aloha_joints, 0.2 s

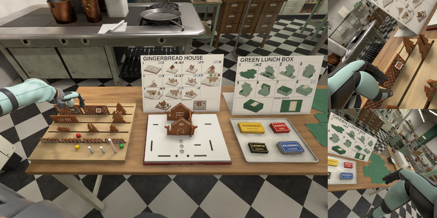R joints 129 107 -105 123 -126 98 -145, 395 -384 1277, -1 0 -100, 91 -42 -1, 81, tips 13 -10 103, 18 89 104, 3 90 105. L joints -3 87 -13 86 99 -40 11, 408 585 981, 0 -1 -100, -100 -8 0, 21, tips 12 -23 105, 17 -56 106, 4 -56 106. Torso joints 352. Base. Camera 85 31 1485, 65 27 -71, 37 -93 -1
[-0.052, 1.523, -0.235, 1.504, 1.729, -0.701, 0.190, 0.26, 0.012, -0.023, 0.105, 0.017, -0.056, 0.106, 0.004, -0.056, 0.106, 2.244, 1.861, -1.824, 2.149, -2.200, 1.711, -2.534, 1.00, 0.013, -0.010, 0.103, 0.018, 0.089, 0.104, 0.003, 0.090, 0.105, 0.352, 0.000, 0.000, 0.000]

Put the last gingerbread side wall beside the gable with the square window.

[-0.089, 1.526, -0.223, 1.399, 1.747, -0.678, 0.200, 0.25, 0.012, -0.023, 0.105, 0.017, -0.056, 0.106, 0.004, -0.056, 0.105, 2.244, 1.860, -1.824, 2.149, -2.201, 1.711, -2.533, 1.00, 0.013, -0.010, 0.103, 0.018, 0.089, 0.104, 0.003, 0.090, 0.105, 0.352, 0.000, 0.000, 0.000]
